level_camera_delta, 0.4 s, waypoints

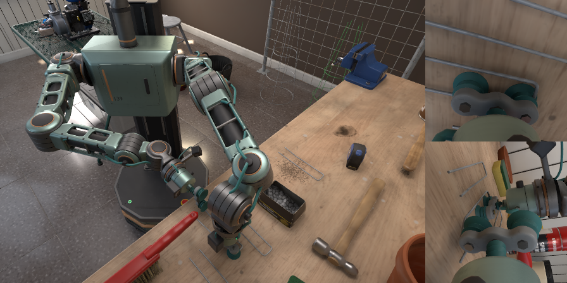R -23 566 370, 69 15 -70, 10 -99 -12, 40. L 32 624 280, 0 100 -1, 66 -1 -75, 40. Camera 614, 0 69 72, 100 0 0

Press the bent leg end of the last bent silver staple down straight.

R499528498501500502500 L502514497501500500500
